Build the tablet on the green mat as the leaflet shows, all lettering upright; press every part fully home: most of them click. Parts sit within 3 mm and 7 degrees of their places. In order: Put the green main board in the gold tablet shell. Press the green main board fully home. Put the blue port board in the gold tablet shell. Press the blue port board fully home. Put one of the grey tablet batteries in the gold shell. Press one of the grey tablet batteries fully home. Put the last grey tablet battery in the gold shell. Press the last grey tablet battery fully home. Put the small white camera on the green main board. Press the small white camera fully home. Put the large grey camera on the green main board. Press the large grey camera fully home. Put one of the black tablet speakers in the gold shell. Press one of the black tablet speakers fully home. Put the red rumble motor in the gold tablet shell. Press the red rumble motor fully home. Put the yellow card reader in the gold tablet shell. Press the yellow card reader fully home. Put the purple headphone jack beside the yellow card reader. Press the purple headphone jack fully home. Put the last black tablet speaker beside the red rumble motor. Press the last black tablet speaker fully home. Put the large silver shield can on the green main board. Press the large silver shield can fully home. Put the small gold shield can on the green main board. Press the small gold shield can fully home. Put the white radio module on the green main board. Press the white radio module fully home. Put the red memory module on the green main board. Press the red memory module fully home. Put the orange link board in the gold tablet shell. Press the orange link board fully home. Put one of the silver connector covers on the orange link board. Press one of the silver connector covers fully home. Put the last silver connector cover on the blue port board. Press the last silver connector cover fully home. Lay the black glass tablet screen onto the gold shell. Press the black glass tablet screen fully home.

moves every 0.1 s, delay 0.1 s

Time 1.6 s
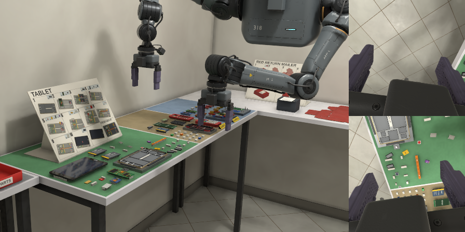C515 R474571643500600500414500550094e474458703 L538593584500600500414500551094e621558612

hold
L501502491
L502505477
L503509462
L503510452
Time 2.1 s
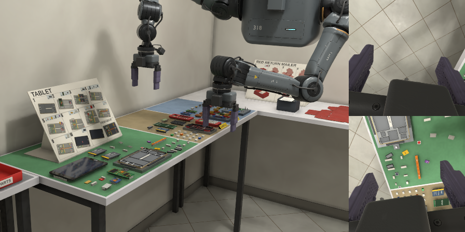C515 R474571643500600500414500550094e474458703 L548595585500600500414500551094e630563612

L504511447
L504512447
L504512447
L504511447
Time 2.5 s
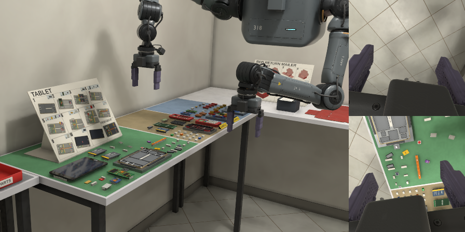C515 R474571643500600500414500550094e474458703 L568600587499600500414500551094e646568615

L504511447
L504512448
L504512448e525499453
L504511447e530496455
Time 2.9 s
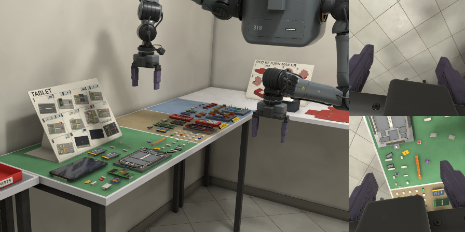C515 R474571643500600500414500550094e474458704 L594605589499600500414500551094e674570625

L505511447e530492456
L504511448e530488459
L503510455
L503508465
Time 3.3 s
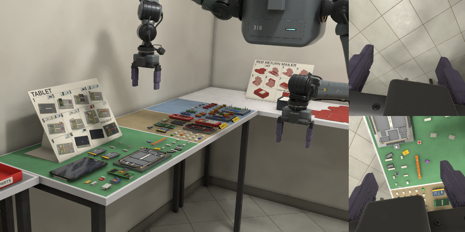C515 R474571643500600500414500550094e474458704 L615609591500600500414500551094e688567636

L502505479
hold
hold
hold
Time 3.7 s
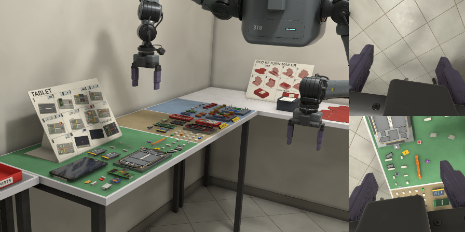C515 R474571643500600500414500550094e474458703 L622611592500600500414500551094e694564644

hold
hold
R500501500500500501500
R499503501500499502500
R499505502500498503500
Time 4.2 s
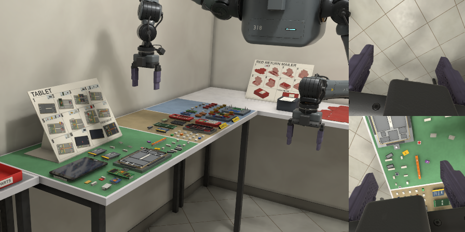C515 R474571643500600499414500550094e474458704 L622611592500600500414500551094e694564643

R499506502501497504500
R498507503502497506500e515512501
R497509503502497507500e519518502
R497511503502497508500
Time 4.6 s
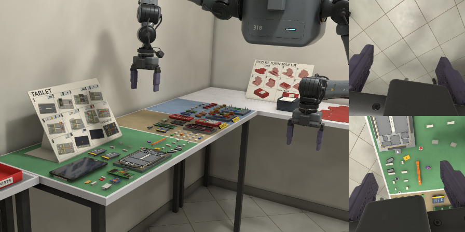C515 R472574642499600491411503546094e473464710 L622611592500600500414500551094e694564643

R496512503503496509500
R495513503504496509500e523523499
R495513503504497510500e526528497
R496514503505497510500e528530495
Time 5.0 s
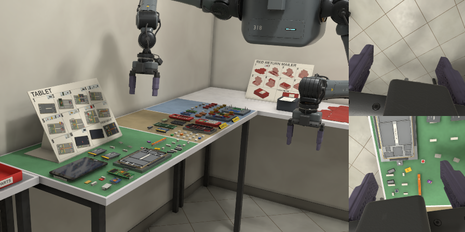C515 R471580640495597478409504541094e474474720 L622611592500600500414500551094e694564643

R496514504506497510500e526532494
R495514503507498510500e527535491
R496514503509500509500e529537488
R498515501509501508500e528541485 L500500499
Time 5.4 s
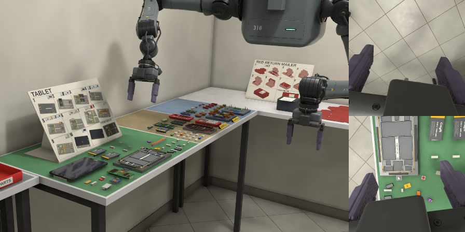C515 R470585638489593465407503537094e476485729 L622611592500600500414500551094e694564643

R498514500509501508500e526544480
R499515499509502506500e524544478
R502515498509504504500e521544475
R502514496509505503500e518544472
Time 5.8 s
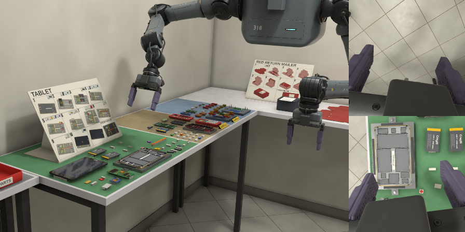C515 R470592638474585455408493540094e486508742 L622611592500600500414500551094e694564643

R505515493508506501500e516544468
R506515490507506499500e512544465
R507516486506507497500e509543463
R507516483504507496500e505541461
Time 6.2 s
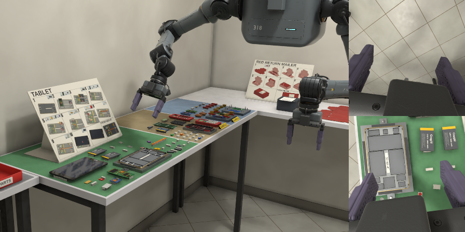C515 R472598640462581456413484547094e497523747 L622611592500600500414500551094e694564643

R508515480501507494500e502539460
R508514477500507493500e498537459
R507514473498506492500e495534458
R507514469496505491500e492531458
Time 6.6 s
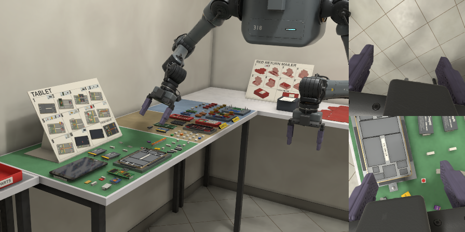C515 R481605643455583468419477554094e515540748 L622611592500600500414500551094e694564643

R506512467494504491500e490527460
R504511465492504492500e488524460
R502509463491503492500e486521461
R501507462490501492500e485519463
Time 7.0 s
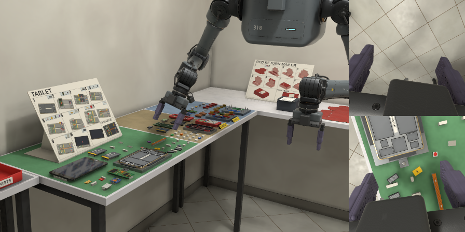C515 R495610646461590482421477556094e534553744 L622611592500600500414500551094e694564643

R500505462490500493500e484516466
R499503464489500494500e484513468
R498501466489500495500e484511470
R496500465489499496500e484509472
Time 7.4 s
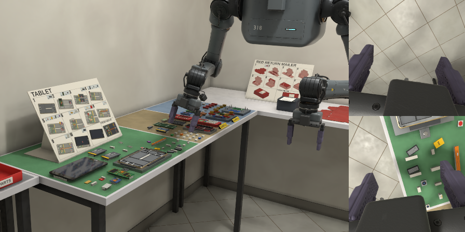C515 R514613647478597494418485555094e553561736 L622611592500600500414500551094e694564643

R496498469490498497500e485506476
R496497473491498497500e487505479
R496497477492498498500e488504482
R496497481493499499500e490503485
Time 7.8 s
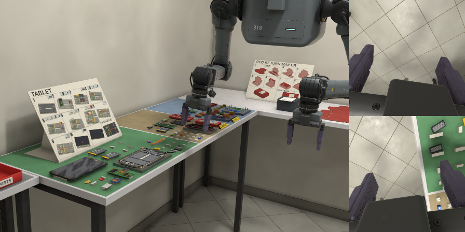C515 R526612645491600498415493552094e561563732 L622611592500600500414500551094e694564643

R497497485495499499500e492502489
R498498489497499499500
R499499494498499499500
hold
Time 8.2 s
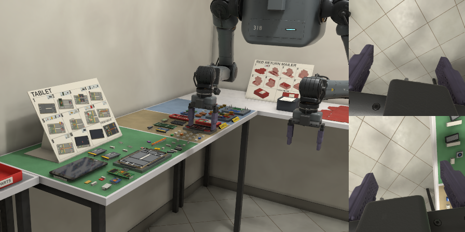C515 R533611644499600500414499551094e566564729 L622611592500600500414500551094e694564643

hold
hold
R500500500 B501500499
B502502495
B505505488
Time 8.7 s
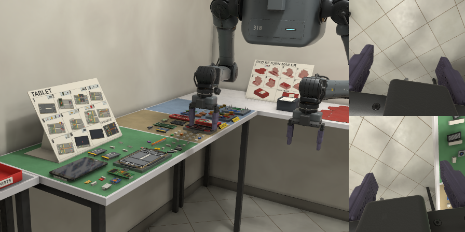C515 R534611644500600500414500550094e566564728 L622611592500600500414500551094e694564643

B509507481
B512509474
B515511468
B518513462
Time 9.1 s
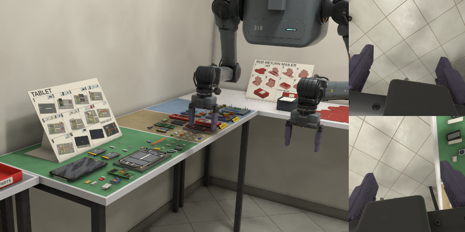C515 R533611644500600500416500555094e570564726 L618611587500600500417500555094e693564634

B521515456
B523517451
B526519446
B528521441
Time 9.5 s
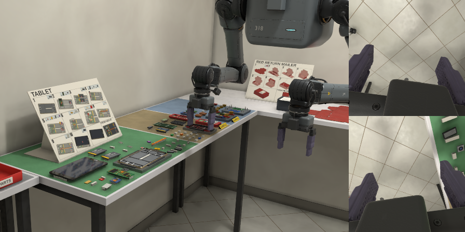C515 R530611644500600500426500567094e581564718 L606611575500600500426500567094e686564606

B531522436
B533523432
B534524428
B536525425
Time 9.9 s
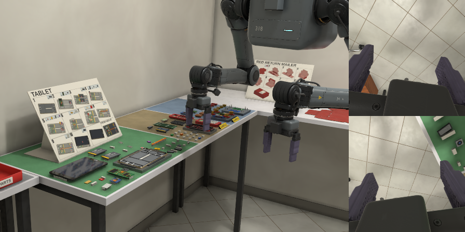C515 R527611643500600500439500579094e589564709 L590611562500600500439500579094e676564583

B537525423
B538526420
B539527419
B540527418
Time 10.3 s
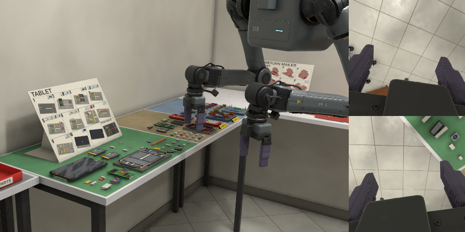C515 R523611645500600500459500591094e599564694 L565611551500600500459500591094e653564551

B540527417
B540528416
B540528417
B540527419
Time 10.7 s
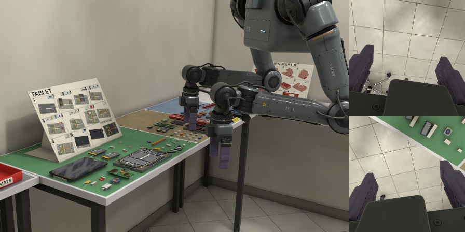C515 R519611647500600500484500599094e605564675 L536611546500600500484500599094e621564523

B539526421
B538525422
B536525424
B534524428
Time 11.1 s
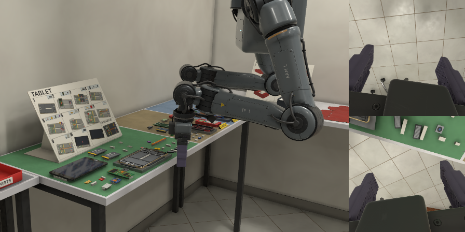C515 R516611650500600500508500600094e606564656 L507611548500600500509500600094e584564505

B533523432
B531522436
B528521440
B526519445
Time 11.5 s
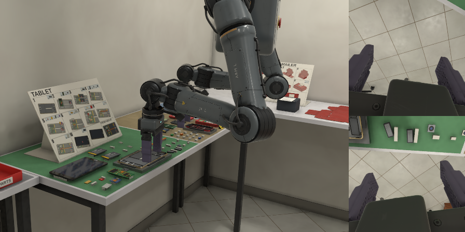C515 R513611653500600500531500595094e602564637 L481611556500600500532500595094e542564496

B524517450
B521515455
B518513461
B515511467
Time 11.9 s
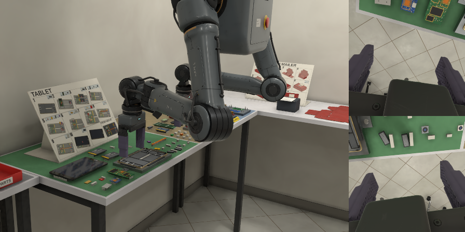C515 R512611656500600500544500590094e599564629 L467611564500600500544500590094e523564495

B512510474
B509507480
B506505487
B503502494
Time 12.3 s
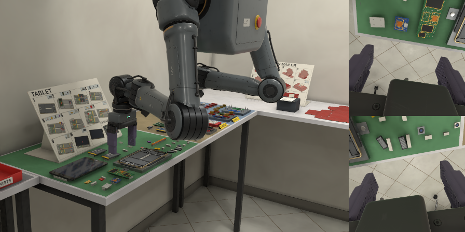C515 R512611657500600500551500586094e596564623 L459611569500600500552500586094e509564497

hold
hold
hold
hold
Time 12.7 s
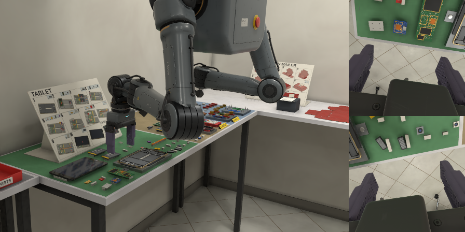C515 R512611657500600500552500585094e596564623 L459611570500600500553500585094e508564497

R501504505500491500460 L498512508500500500460
R504508512500481500460 L497524517500499500460
R505511518500474500460 L496534525500498500460
R505514520500468500500 L495538527
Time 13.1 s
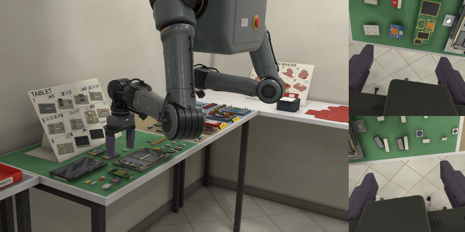C515 R514613661500600500535500594094e593564618 L458618575500600500552500586094e508567504

R506515521500466500500 L496532523
R506514521500466500460 L498523516500499500469
R506515521500465500460 L499512508
R506515522500465500460
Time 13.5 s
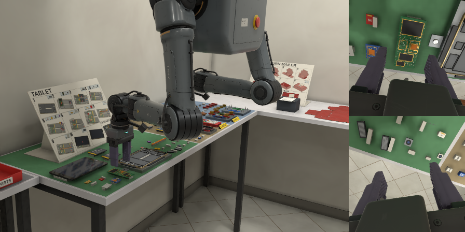C515 R516619669500600500491500600058e587565614 L456630583500600499550500586051e508569512

R506514521500466500500
R506514521500466500500 L500500500
R506514521501466500500
R506514520501467500500
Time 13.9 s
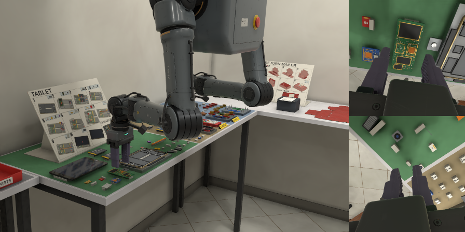C515 R518626678500600499442501581018e579567613 L456631584500600500550500586049e508569513

R505511516500474500500
R503507512500482500500
R502504506500490500500
hold
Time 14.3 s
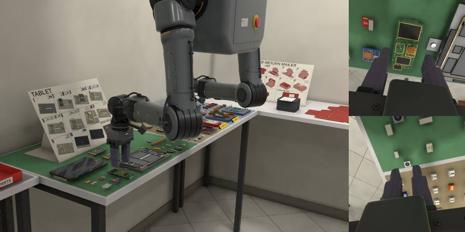C515 R521631686500600500414500550018e575569616 L456631584500600500550500586049e508569513

hold
hold
L500510499
L500520498
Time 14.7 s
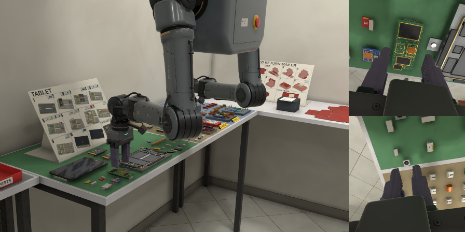C515 R521631686500600500413500549018e575569616 L456633584500600500550500586049e509569514

L500520499
L500515500
L500508499
L501503500
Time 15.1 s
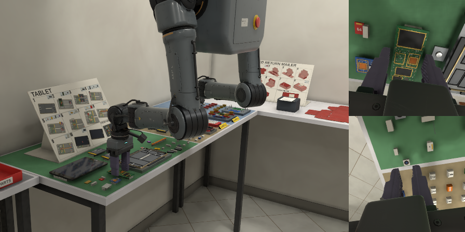C515 R521631686500600500413500550018e575569616 L456639583500600500550500586049e512569517

hold
L500500500501500500490
hold
L500500500
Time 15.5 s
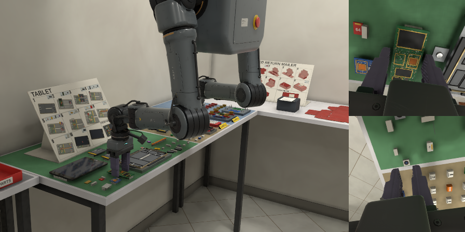C515 R521631686500600500413500550018e575569616 L456640583500600500550499586049e513569517

hold
hold
hold
hold
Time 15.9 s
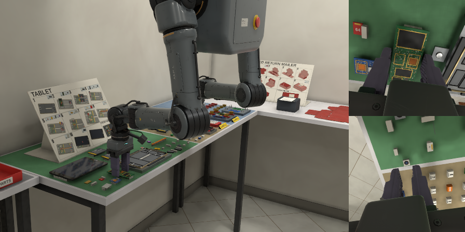C515 R521631686500600500413500550018e575569616 L456640584500600500550499586042e513569517

hold
L500498500
L500492500
L500485502
L505482513
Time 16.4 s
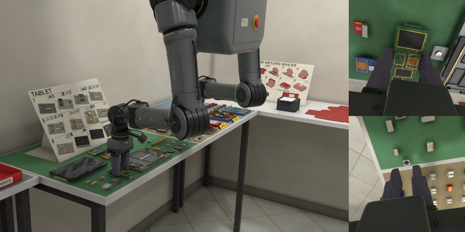C515 R521631686500600500413500550018e575569616 L456638584500600500550499586041e513569516

L511483526
L515489537
L517496542
L518499542500500500500
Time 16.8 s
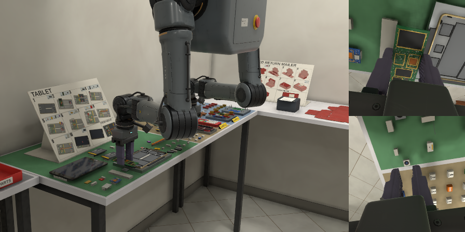C515 R521631686500600500413500550018e575569616 L460631594500600500550500586041e504570517

L516500538
L511503526
L506505514
L503508505
